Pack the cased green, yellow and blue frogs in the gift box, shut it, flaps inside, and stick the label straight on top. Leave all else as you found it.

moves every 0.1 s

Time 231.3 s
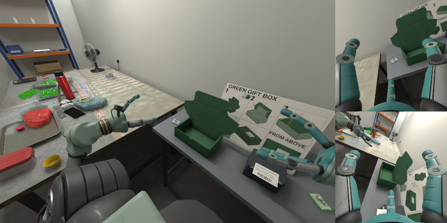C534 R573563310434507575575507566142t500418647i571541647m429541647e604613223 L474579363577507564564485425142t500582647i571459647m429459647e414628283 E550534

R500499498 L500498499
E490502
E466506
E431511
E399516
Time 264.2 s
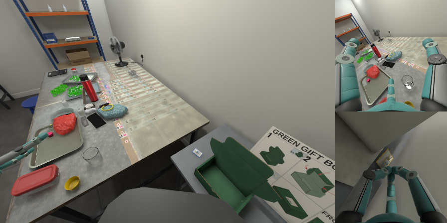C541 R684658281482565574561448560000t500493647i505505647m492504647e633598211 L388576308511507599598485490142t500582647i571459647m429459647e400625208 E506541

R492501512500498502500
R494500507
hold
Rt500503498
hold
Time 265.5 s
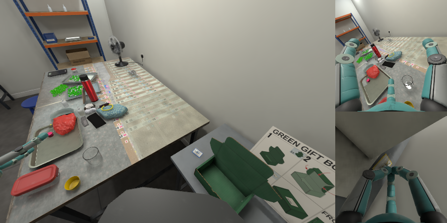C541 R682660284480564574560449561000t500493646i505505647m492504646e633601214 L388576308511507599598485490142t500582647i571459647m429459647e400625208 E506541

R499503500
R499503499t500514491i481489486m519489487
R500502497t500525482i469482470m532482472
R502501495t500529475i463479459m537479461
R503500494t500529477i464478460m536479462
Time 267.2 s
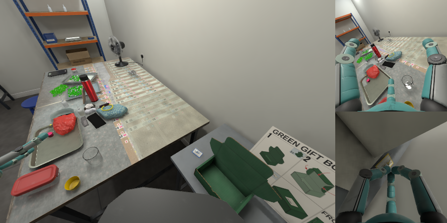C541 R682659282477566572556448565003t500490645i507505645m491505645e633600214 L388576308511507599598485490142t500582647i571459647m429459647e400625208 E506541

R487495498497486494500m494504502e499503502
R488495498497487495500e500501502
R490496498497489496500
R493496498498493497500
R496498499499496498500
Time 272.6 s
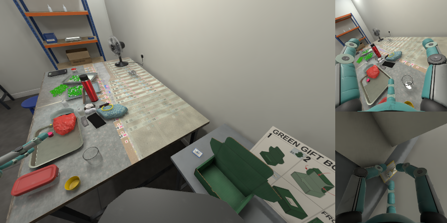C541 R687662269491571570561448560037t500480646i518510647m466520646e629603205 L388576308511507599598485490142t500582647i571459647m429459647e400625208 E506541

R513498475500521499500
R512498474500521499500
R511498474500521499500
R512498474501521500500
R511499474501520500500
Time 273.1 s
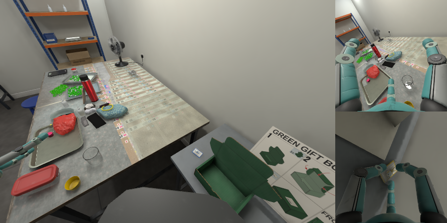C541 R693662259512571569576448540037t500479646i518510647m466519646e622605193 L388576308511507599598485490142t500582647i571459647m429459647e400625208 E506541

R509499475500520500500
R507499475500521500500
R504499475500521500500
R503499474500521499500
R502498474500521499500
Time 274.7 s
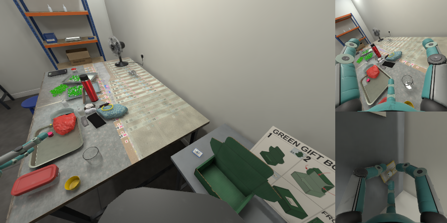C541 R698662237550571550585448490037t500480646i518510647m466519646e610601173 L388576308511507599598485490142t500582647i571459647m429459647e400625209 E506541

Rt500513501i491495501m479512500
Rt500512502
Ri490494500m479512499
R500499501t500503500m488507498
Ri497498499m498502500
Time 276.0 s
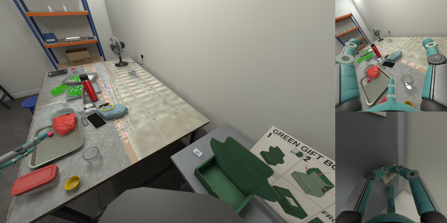C541 R698662237550571550585448490036t500491648i508504647m447531646e610601174 L388576308511507599598485490142t500582647i571459647m429459647e400625209 E506541

hold
hold
R498500503496497502500
R498500505491494503500
R500501506487491505500
R502501506484489506500
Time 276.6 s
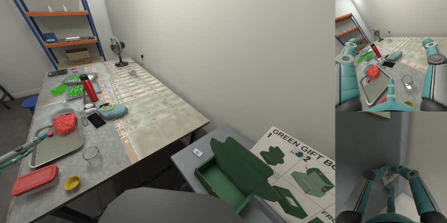C541 R698663238545576547586449498036t500491648i508504647m447531646e614598175 L388576308511507599598485490142t500582647i571459647m429459647e400625209 E506541

R503501505484489507500
R503501505484489506500
R502500504487491505500
R501500503490493504500
hold
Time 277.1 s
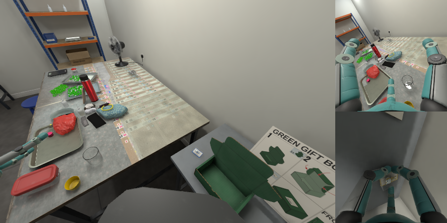C541 R698664240533587536589458520036t500492648i508504647m447531646e624589181 L388576308511507599598485490142t500582647i571459647m429459647e400625208 E506541

hold
hold
hold
Rt500506497m513493500
Rt500505496
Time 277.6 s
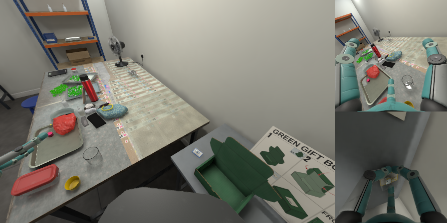C541 R698664240532588534589460522030t500494647i508505647m453527647e626588182 L388576308511507599598485490142t500582647i571459647m429459647e400625209 E506541

R500499500t500503497m510494500
Rt500499499m505497500
Rt500498501m507495500
Rt500498501m509494499
Rt500498501m510493499
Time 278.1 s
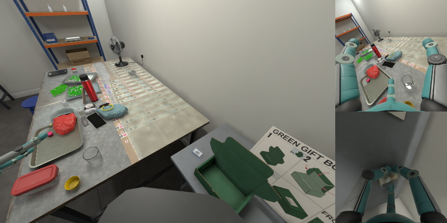C541 R699664240532588535589460522027t500492647i508504647m458524647e626588182 L388576308511507599598485490142t500582647i571459647m429459647e400625209 E506541

Ri498500499m511493499
Rt500499501i496501499m511493499
Rt500500501i495501498m511494498
Rt500501501i494502498
hold
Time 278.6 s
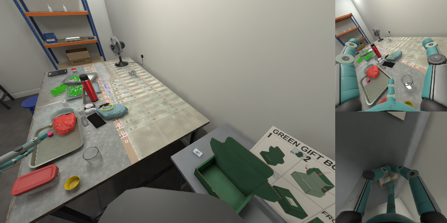C541 R699664240532588535589460522027t500491647i508504647m459523647e626588182 L388576308511507599598485490142t500582647i571459647m429459647e400625209 E506541

hold
hold
R500489500
R501478499
R502465498t500500498i499500499m501500500e501482490
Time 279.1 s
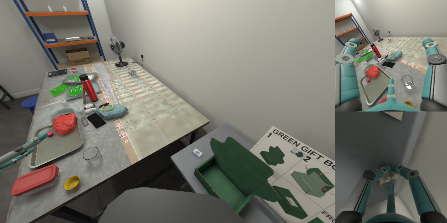C541 R699660239532588535589460522027t500491648i508504647m459524647e626587181 L388576308511507599598485490142t500582647i571459647m429459647e400625208 E506541

R502458497t500501497i498500499e501479489
R501459497t500502496i497500499m502499500e501480490
R500466497i496501499m504498500e501483492
R500478498t500502498m505496499
Rt500502501i496501499m507495499
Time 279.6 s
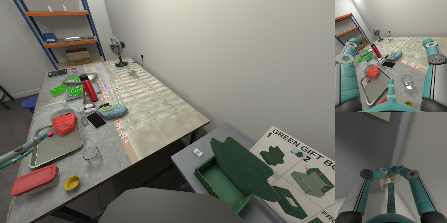C541 R699647238532588535589460522027t500492645i507504647m458524647e626579177 L388576308511507599598485490142t500582647i571459647m429459647e400625209 E506541

hold
R500498500
hold
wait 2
L500499501500501499500
L502499503500502498500
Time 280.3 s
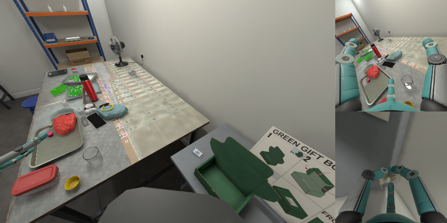C541 R700647238532588535589460522027t500492646i507505647m458524647e626579177 L388576308511507599598485490142t500582647i571459647m429459647e400625209 E506541

L506498505501504497500
L509497508501505495500
L513496510502507493500e496500509
L516495512502509491500e494500510
L519494513502511490500e493499512
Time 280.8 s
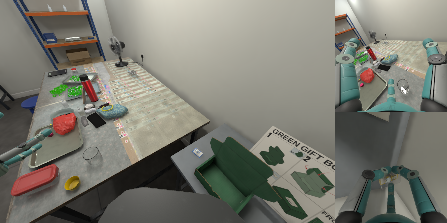C541 R700647238532588535589460522027t500492646i507505647m458524647e626579177 L392575311519504598596478482142t500582647i571459647m429459647e399625212 E506541

L523493515501513489500e492500516
R499498500 L526491516501515487500e491499519
L528490516501516486500e490499521
L531489516500518484500e489499522
L534488516500520483500e488498524
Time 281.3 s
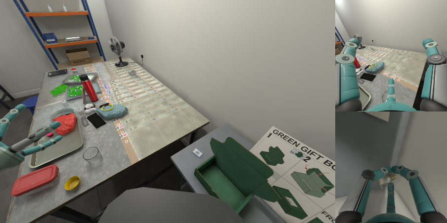C541 R699647238532588535589460522027t500492646i507505647m458524647e626579177 L404571317539497592585462463142t500582647i571459647m429459647e395625219 E506541

L536486515499521482500e488497527
L537484514497523481500e487496528
L538483513495524480500e486494530
L539482512494525479500e485492531
L539481510492526479500e485491532
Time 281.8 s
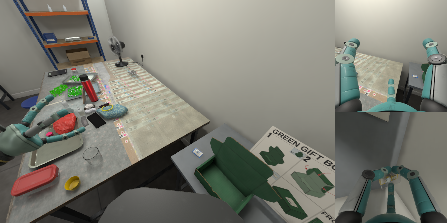C541 R699647238532588535589460522027t500492646i507505647m458524647e626579177 L420565323564487576555440442142t500582647i571459647m429459647e389623231 E506541

L539481508490527479500e485489533
L538480507487528479500e485487534
L536480506485528479500e485485534
L534480506482528479500e485483534
L532481506479528480500e484480533
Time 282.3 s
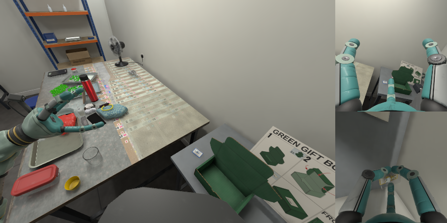C541 R699647238532588535589460522027t500492646i507505647m458524647e626579177 L437557326583475550510419442142t500582647i571459647m429459647e383618244 E506541

L529482507476528481500e484478533
L527484508473527482500e484475532
L524485510470526483500e484473530
L521487512467525484500e484470528
L519488514464524485500e483467526
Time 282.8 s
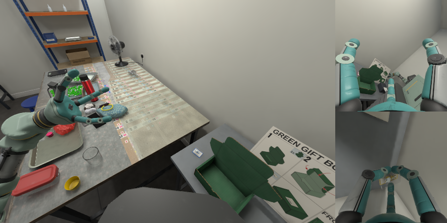C541 R699647238532588534589460522027t500492646i507505647m458524647e626579176 L449550329590467527471406481142t500582647i571459647m429459647e376607257 E506541

L516490516460522485500e483465523
L513493518456521486500e482462520
L509495520451519487500e482459516
L505496523447517487500e481455513
L501496526445514487500e482454509
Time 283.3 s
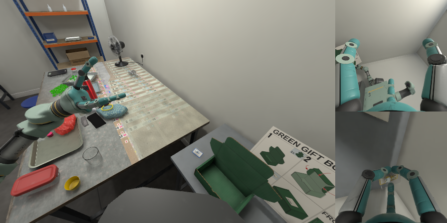C541 R699647238532588535589460522027t500492646i507505647m458524647e626579176 L454547337590463522457424549142t500582647i571459647m429459647e369592265 E506541

L496496528445509485500e484455506
L492494531448504484500e487459504
L490492533453499484500e489464502
L489491534458495484500e493470504
L489491533462491485500e495476503
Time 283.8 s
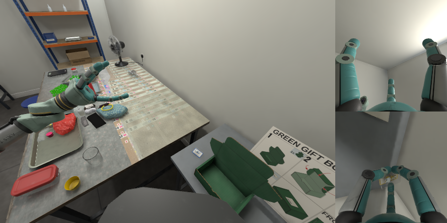C541 R700647238532588535589460522027t500492646i507505647m458524647e626579176 L452545350584465542451486586142t500582647i571459647m429459647e364576268 E506541

L491494532466489487500e497482504
L493497530468488490500e499487506
L497502527470488493500
L501508523470489496500e503492512
L506513519472491500500e505493516
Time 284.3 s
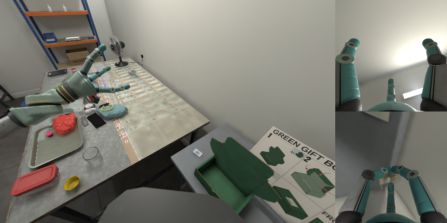C541 R700647238532588535589460522027t500492646i507505647m458524647e626579176 L449545364571479568439531573142t500582647i571459647m429459647e364570271 E506541

L510518513473493503500e507496518
L514522508474495507500e508498520
L517525502475497509500e509499521
L518525497477499512500e511499523
L519526492479502514500e512498524
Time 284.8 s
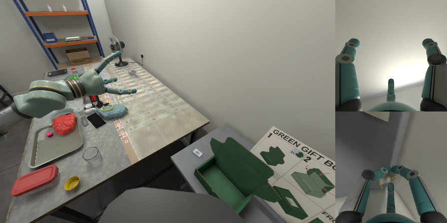C541 R699647238532588535589460522027t500492646i507505647m458524647e626579176 L454554368566508575432549555142t500582647i571459647m429459647e367569278 E506541

L519526488480504516500e512498524
L519527484482505518500e515499526
L517527482484506519500e515499525
L515527481486507521500e515499525
L511528482487508522500e518500526
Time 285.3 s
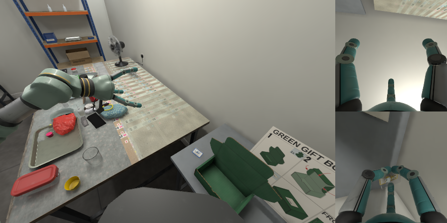C541 R699647238532588535589460522027t500492646i507505647m458524647e626579176 L462567362563545563423544546142t500582647i571459647m429459647e372568288 E506541

L508528484489508523500e519501526
L505528487490508523500e519502525
L502528489492508523500e520503524
L500527492494508523500e520504523
L498526494495508523500e522506523
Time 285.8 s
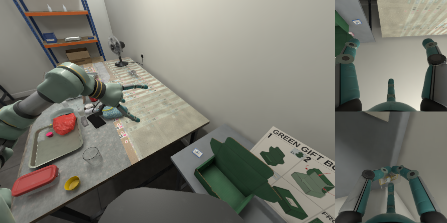C541 R699647238532588535589460522027t500492646i507505647m458524647e626579176 L465580356551571549417525551142t500582647i571459647m429459647e379569298 E506541

L497525497497507523500e524507523
L496523500498507522500e525507522
L496521502499506522500e523507520
L495519503500506521500e522506518
L496516504500506520500e522509517
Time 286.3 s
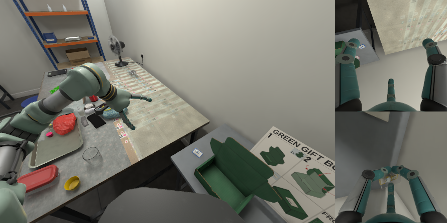C541 R699647238532588535589460522027t500492646i507505647m458524647e626579176 L463590356530586542419500558142t500582647i571459647m429459647e388572306 E506541

L496514505501506518500e521509515
L497512506501506517500e523509515
L497510506502506516500e521508513
L498508506502506515500e520507512
L498506506503505514500e517506510
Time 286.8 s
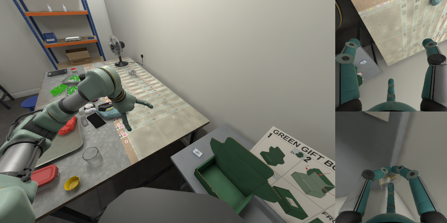C541 R699647238532588535589460522027t500492646i507505647m458524647e626579176 L461596359513590541426481565142t500582647i571459647m429459647e396576311 E506541

L499504506503505513500e518506510
L499503506503505512500e517505509
L500502505503505511500e515505508
L500501505502504509500e514504507
L500500504502503508500e512504506
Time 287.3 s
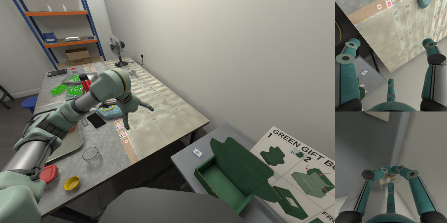C541 R699647238532588535589460522027t500492646i507505647m458524647e626579176 L461598362500590544436466569142t500582647i571459647m429459647e402577315 E506541

L500499504502503506500
L500499503502503505500
L500499502502502504500
L499499501501502503500
L499499501501501502500e506502502
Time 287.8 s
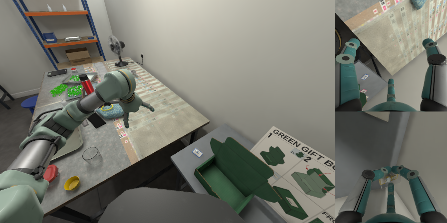C541 R699647238532588535589460522027t500492646i507505647m458524647e626579176 L461598363496589546441461570142t500582647i571459647m429459647e405578316 E506541

L499499500
hold
hold
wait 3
L498498498
hold
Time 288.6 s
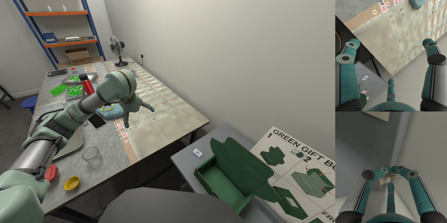C541 R699647238532588535589460522027t500492646i507505647m458524647e626579176 L461598364495588547442459570142t500582647i571459647m429459647e406579316 E506541

hold
hold
hold
R500481499
R502464499
R503446499e503474494
